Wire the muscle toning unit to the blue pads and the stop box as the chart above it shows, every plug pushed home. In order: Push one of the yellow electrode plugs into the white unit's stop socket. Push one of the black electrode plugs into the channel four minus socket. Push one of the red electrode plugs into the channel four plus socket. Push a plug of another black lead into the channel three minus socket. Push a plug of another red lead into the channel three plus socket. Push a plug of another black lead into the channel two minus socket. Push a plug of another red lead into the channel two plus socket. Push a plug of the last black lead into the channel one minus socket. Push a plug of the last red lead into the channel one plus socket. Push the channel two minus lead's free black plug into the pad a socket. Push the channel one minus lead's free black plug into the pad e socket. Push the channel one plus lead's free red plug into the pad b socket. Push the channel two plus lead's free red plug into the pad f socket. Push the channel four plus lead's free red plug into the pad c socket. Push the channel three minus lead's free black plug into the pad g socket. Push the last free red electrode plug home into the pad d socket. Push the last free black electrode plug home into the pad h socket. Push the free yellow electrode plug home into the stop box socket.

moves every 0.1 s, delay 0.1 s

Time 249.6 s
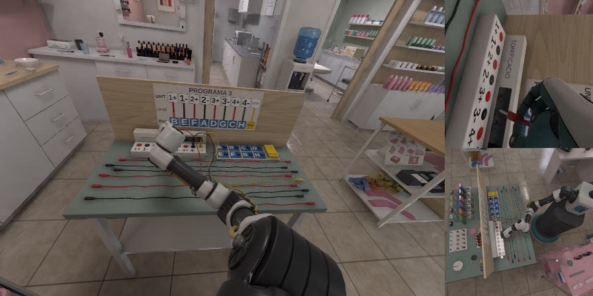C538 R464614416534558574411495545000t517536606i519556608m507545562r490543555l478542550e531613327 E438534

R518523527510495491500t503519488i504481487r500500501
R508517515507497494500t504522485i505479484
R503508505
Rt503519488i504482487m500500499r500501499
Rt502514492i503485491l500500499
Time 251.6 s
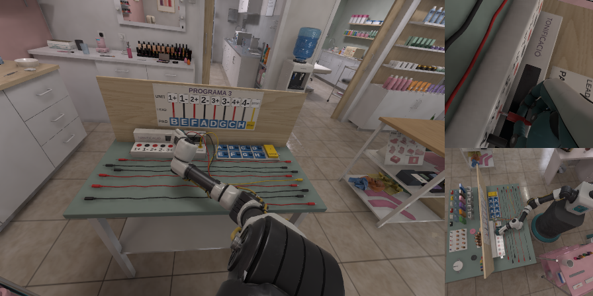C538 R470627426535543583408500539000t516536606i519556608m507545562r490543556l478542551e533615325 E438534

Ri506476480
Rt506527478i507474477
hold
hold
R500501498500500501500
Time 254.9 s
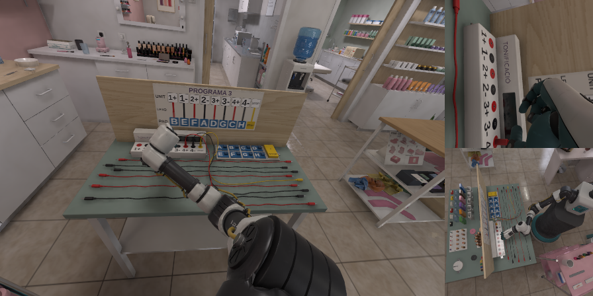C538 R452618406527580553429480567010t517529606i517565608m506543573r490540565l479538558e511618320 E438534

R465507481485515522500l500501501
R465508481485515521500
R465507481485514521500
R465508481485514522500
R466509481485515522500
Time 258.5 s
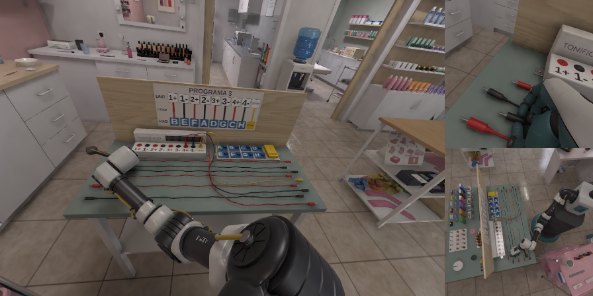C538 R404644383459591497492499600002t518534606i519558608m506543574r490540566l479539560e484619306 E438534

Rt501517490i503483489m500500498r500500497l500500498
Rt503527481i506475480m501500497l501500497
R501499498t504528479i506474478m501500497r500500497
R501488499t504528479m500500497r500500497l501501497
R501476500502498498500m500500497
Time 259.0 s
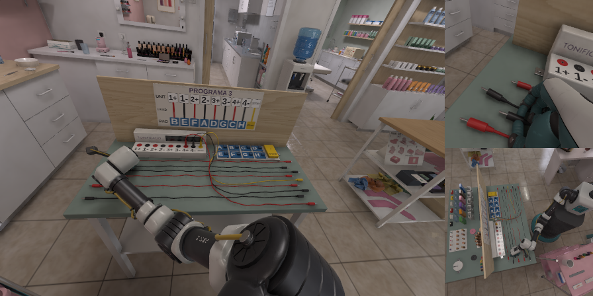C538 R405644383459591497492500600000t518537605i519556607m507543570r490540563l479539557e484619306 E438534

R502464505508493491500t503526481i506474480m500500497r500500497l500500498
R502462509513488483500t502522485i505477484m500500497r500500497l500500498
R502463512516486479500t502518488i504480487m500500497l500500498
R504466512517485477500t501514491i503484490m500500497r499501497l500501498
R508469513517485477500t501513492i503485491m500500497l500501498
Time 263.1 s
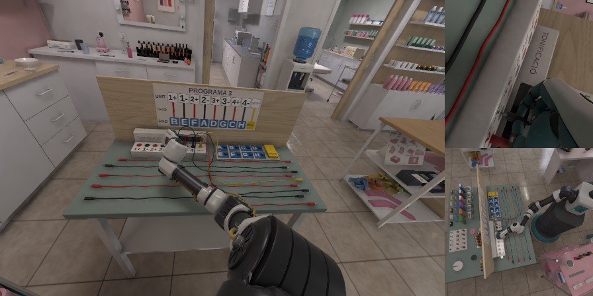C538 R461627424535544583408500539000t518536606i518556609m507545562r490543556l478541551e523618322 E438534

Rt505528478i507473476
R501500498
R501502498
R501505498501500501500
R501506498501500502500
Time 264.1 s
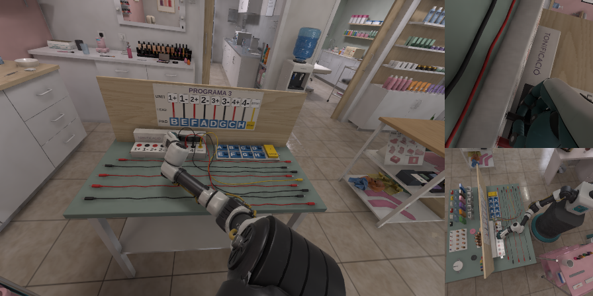C538 R461629425533544584408496538000t517537606i518557609m507545562r490543556l478541551e523619321 E438534

R501512498
R501513498499500501500
hold
R501512499
hold
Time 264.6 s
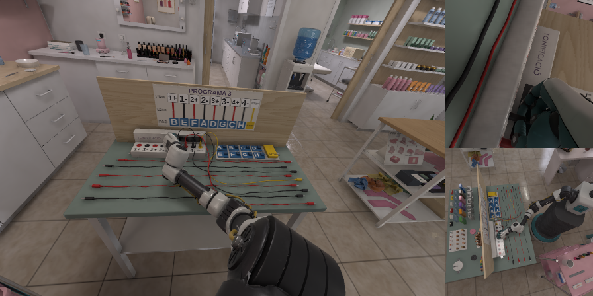C537 R461630425532543584408494538000t515538605i518558609m507545562r490543556l478541551e524619322 E438534

hold
R501507499498501498500t504516490i504481488
R501503498498501497500t500502499i500498499
R499499496498500496500t500498500i500502500
R498493492498500496500t500496500i499504500
R494482484498501500500t501492501i499508499m500499502r500499502l500499502
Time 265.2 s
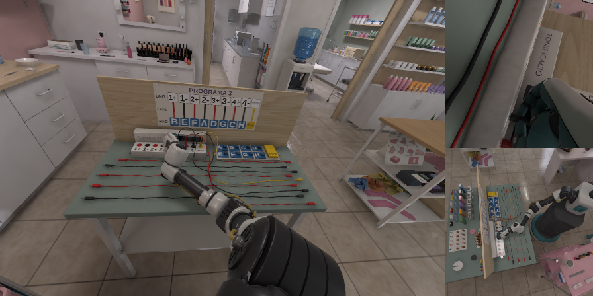C538 R461631423534544583408499539001t514537605i518559609m507545562r490543556l478541551e523619321 E438534

R491474476496504505500t502492502i499506499m500498507r500498504l500499503
R488466472492508511500t503496500i500503499m500499509r500499503
R484460470488512517500t502499500m500499507r500499506l501499505
R477469469486515521500m500500505
R470485468485516522500r500500504l500500503
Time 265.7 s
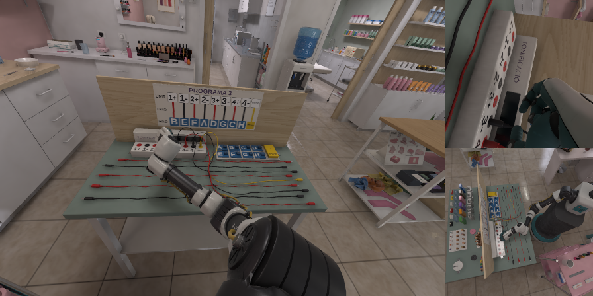C538 R455617411534560572414489550010t517529606i518565608m507543571r490541562l478540556e514620320 E438534

R465499467484516522500i500499500m500501502r500500502l500500502
R463504466484515522500r500500502
R464507466485515522500
R464507466485515522500l501500501
R464508466485515522500r500499501
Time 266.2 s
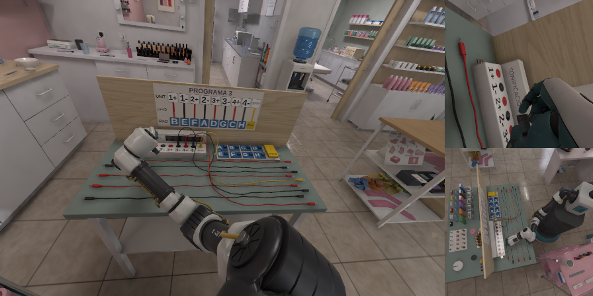C538 R437619394520588543439477576010t517529606i518565608m507544574r490541565l478539559e494621310 E438534

R464508466485515522500
R464508466485515522500
R464508467485515522500
R465509466485516522500
R465510466485515522500
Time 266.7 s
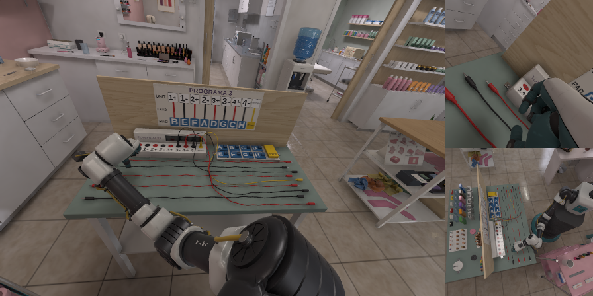C538 R417625376492598517470482594010t517529606i518565608m507544574r490540566l479539559e481620299 E438534

R467513467485515521500
R470515470486513519500
R478516477489510515500
R486514484493507511500
R494508492497504506500
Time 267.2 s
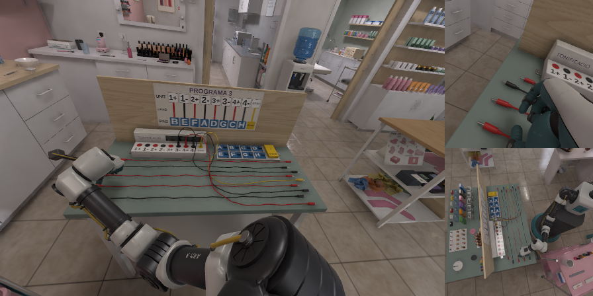C538 R401632362463593500496498600010t517529606i518565608m507544574r490540566l479539559e478622290 E438534

hold
hold
R497505499
R492512499
R489517498499500500500
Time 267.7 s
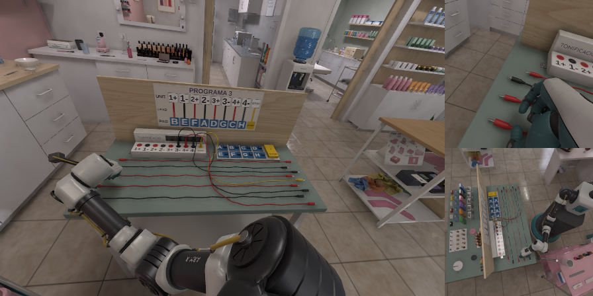C538 R399636361460591499498500600010t517529606i518565608m507544574r490540566l479539559e477622289 E438534

R490517499
R494515499
R497511499
R500508498
R500506499
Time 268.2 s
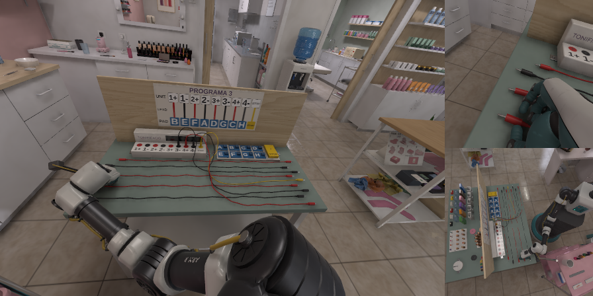C538 R395644361460591499498501600010t517529606i518565608m507544574r490540566l479539559e477622289 E438534

R501504499
hold
hold
Rt500505500i500495500
hold
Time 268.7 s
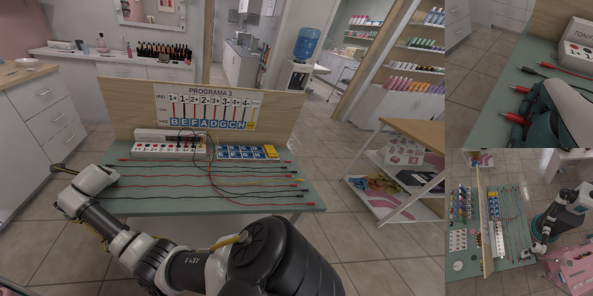C538 R395645361459591499498500600008t518530606i518563607m507544574r490540566l479539559e477622289 E438534

hold
Ri501496501
Ri500496501
Rt499498501i500496501
Rt500503498i500496497r500500499
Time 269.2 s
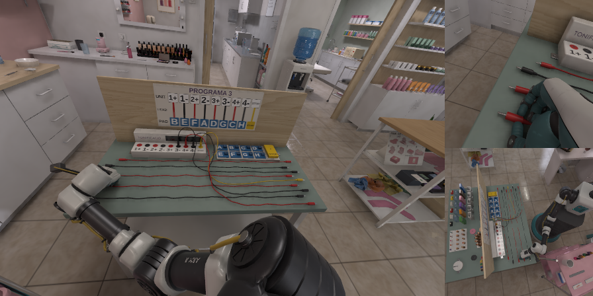C538 R395644361459591499498500600002t518533606i518558608m507544574r490540566l479539559e477622289 E438534

Rt502516491i503486490m500500497r500500497l500500498
Rt503526483i505478483
Rt504527481i506477482m500500497r500500497l501500497
R500494499t504527481i506476481m500500497r500500497
R501484499m500500497r500500497l501501498
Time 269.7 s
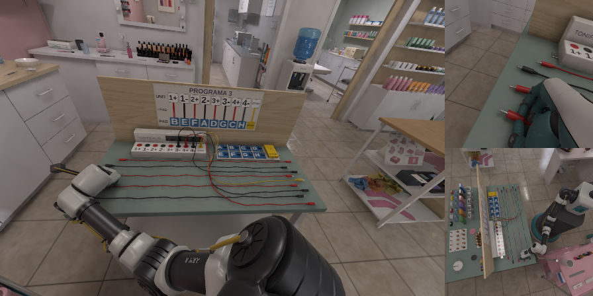C538 R395645361460591499498501600000t518537605i519556606m507544570r490540562l479540556e477622289 E438534

R501472503503497496500t504525483i506476483m500500497r500500497l500500498
R502465510508492489500t503521486i505479485m500500497r500500497l500500498
R501464517512488483500t502517489i504482488m500500497l500500498
R502467520514486479500t501513492i503486491m500500497r500501497l500501498
R503469521515485478500t501512494i503487493m500500497l500501498
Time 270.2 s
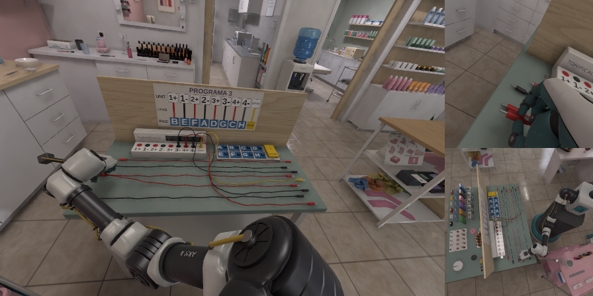C538 R397630367479597507483489598000t518537605i519556607m507544565r490540558l478540553e471615294 E438534

R505470522515485478500t501513492i503486491m500500497l500501498
R511473524515485479500m500501498r500501499
R519478527515485479500t502514492l500501499
R530483531515485479500t502517490i504484490r500502499
R540488534515486479500t502520487i504481487
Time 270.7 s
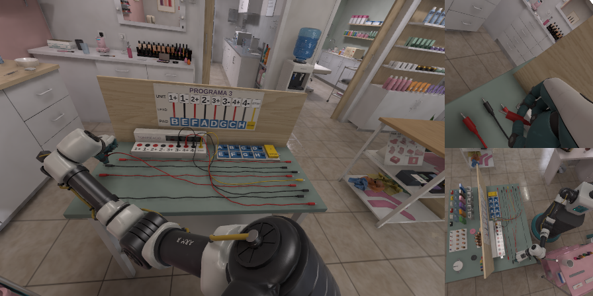C538 R405619382511594531451478585000t518536605i519556607m507545562r490542556l478542551e470610301 E438534

R547492536515486480500t503522485i505479485
R549494537515486480500t502520488i504481487r499501500
R549493538515486479500t502516491i503485490r499501499
R550494537515486479500t501512493i502488492
R550494537514486479500
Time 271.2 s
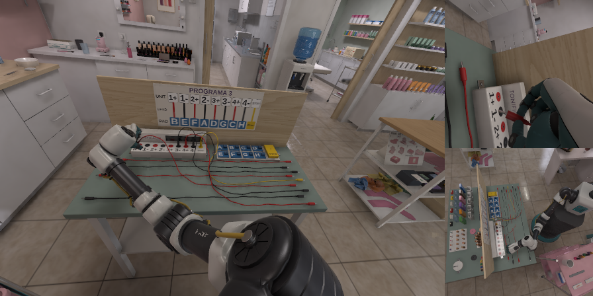C538 R431615402531575559425481564000t518536606i520556607m507545562r490543555l478542551e487616312 E438534

R550495537514486479500t502516491i502485490
R545502538514486480500t502513493i499488493
R536515536513487482500t503514492i500487492
R525523531510490486500t503513493i501488493
R515522521507493491500
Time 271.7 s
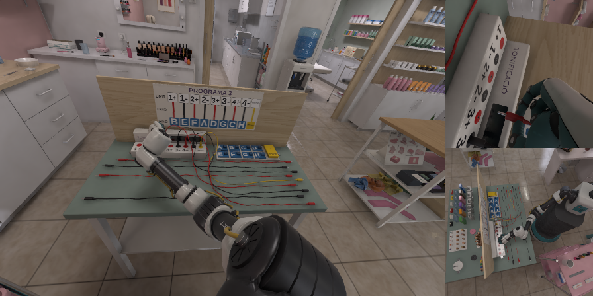C538 R450619421536548580409497542000t518536606i520556607m507545562r490543555l478542551e509618321 E438534

R507514512504496495500
R503505504
R501500500
hold
R500498498
hold
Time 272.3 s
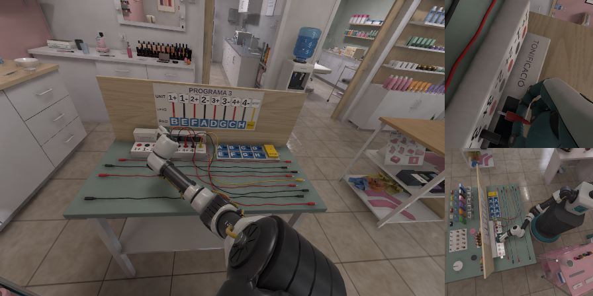C538 R452623425535544583408500539000t518536606i520556607m507545562r490543555l478542551e512618321 E438534

hold
R499501502
R498504504
R498504503
R499502500
R500501498
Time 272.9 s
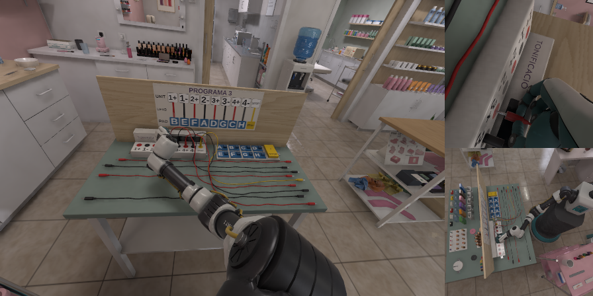C538 R452625426535544583408500539000t518536606i520556607m507545562r490543555l478542551e510617321 E438534

hold
R501500497
R501501496
R501500494
R501500492
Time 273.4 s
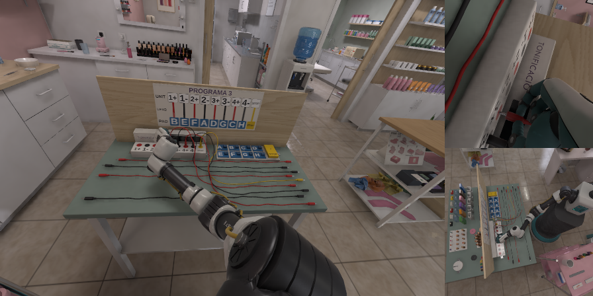C538 R452626425535544583408500539000t518536606i520556607m507545562r490543555l478542551e511618321 E438534

Rt504516490i502485490r500500501
Rt504519488i503482488
Rt504522485i504480485
R500499498t504524483i505478483
Rt504527480i506476480
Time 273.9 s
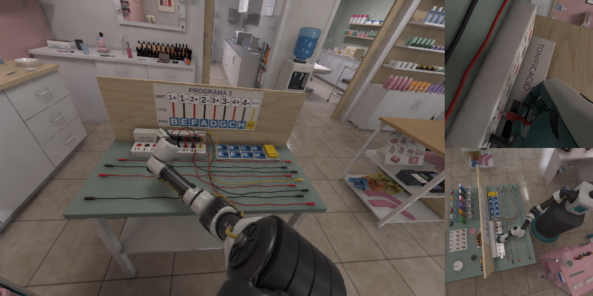C538 R452626424535544583408500539000t519536605i519556608m507545562r490543556l478542551e511619320 E438534

Rt505528479i507475479
R500500498
R500502498t505527479
R500505498501500501500
R500507498
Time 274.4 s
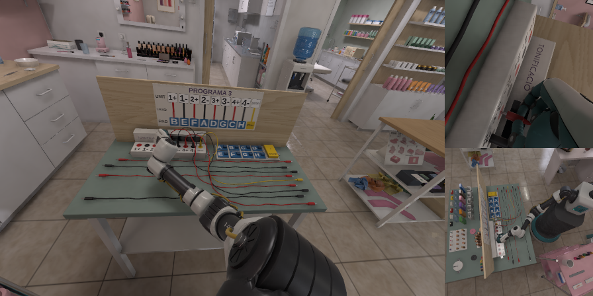C538 R452627424535544583408499539000t519537606i518557608m507545562r490543556l478542551e511619320 E438534

R500507499500500502500
R501508498500500502500
R501510498500500502500
R501512498
R501513499500500501500
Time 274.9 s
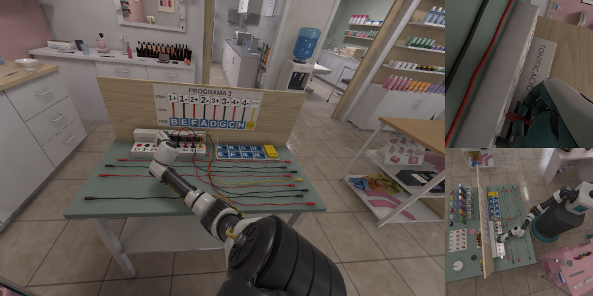C538 R452629424533543584408496539000t518537606i518557608m507545562r490543556l478542551e512620320 E438534

R501512499
R501513499499500501500t505526479i507474478
R501513499
hold
hold
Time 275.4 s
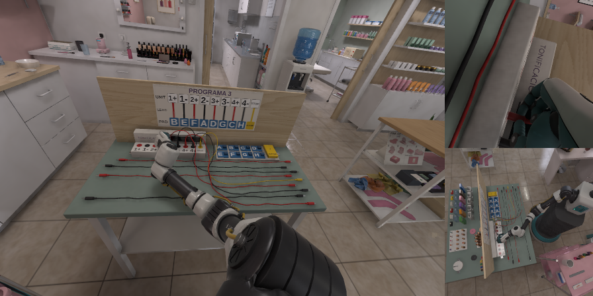C537 R452630425532543584408494538000t516538605i518557608m507545562r490543556l478542551e513620320 E438534

hold
R500508499499501498500t503516490i504483489
R500503498498501497500t500502499i500498499
R499499496498500496500t500498500i500502500
R497492492498500496500t501496500i500504500
R494483484498502500500t501493502i499507500m500499502r500499502l500499501
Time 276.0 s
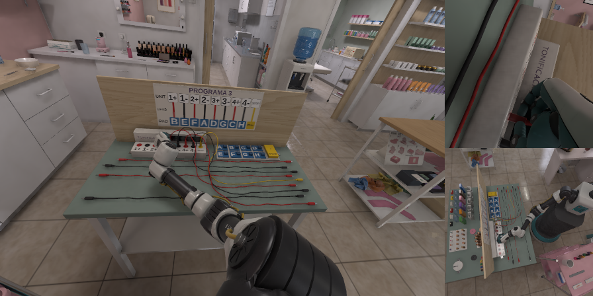C538 R452630422535545583408499539002t516535605i518559608m507545562r490543556l478542551e512620319 E438534

R491474476496504505500t501493501m500499507r500498503l500498504
R488467472492509512500t501496501m500498507r500497504l501497504
R484461474488513518500t501499500m500499507r500499506l501499505
R479470478486515521500m499500505
R474486482485515522500m499501504r500500504l500500503
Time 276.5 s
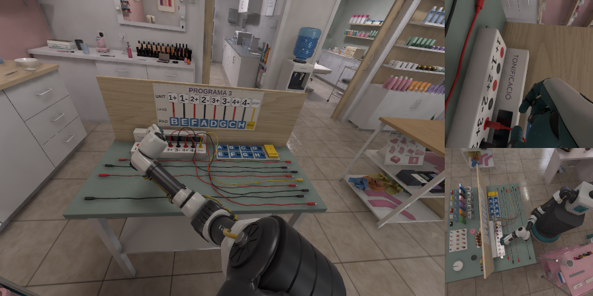C538 R444616411535564569417486554010t517529606i517565608m506543572r490541563l478539557e502619318 E438534

R471499484485515522500t501500500i500499500
R469504486485516522500r500500502l500500502
R469507486485516522500l501500501
R469507487486515522500r500500501l501500501
R470508487486515522500
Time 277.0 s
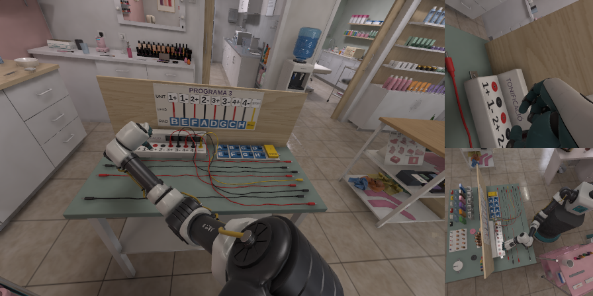C538 R428620403519589541443476579010t518529606i517565608m506543573r490541566l479539559e487614315 E438534

R469508486485515523500
R470508486485515522500
R470508486485516522500
R470509486485516522500
R471510486486515522500
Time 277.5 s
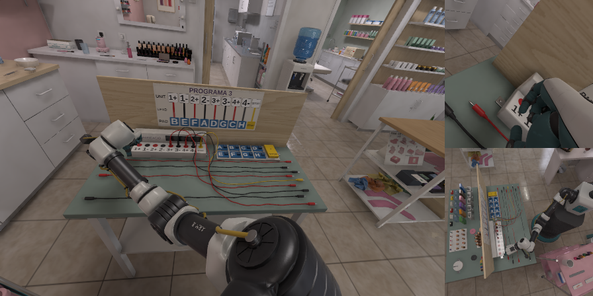C538 R411625396489598514476484596010t518529606i517565608m506543573r490540566l479539559e477609312 E438534

R472513486486514522500
R473515485487514521500
R478515487490511516500
R484513489493507510500
R492508494496504505500
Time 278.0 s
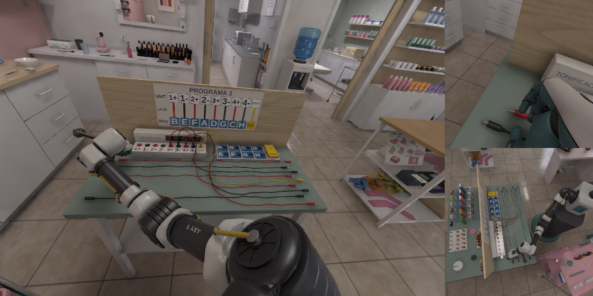C538 R398633389461592500499499600010t518529606i517565608m506543573r490540566l479539559e474608309 E438534

hold
hold
hold
R497505499501499500500
R493512499
